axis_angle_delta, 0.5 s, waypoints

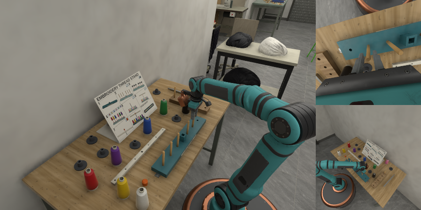R 378 -266 110, 0 0 -100, 10 99 0, 26. Base. Camera 127 733 883, 37 -74 -57, -89 -45 1

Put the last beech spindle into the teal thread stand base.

position: 0.1 0.0 2.5
base: 0.0 0.0 0.0
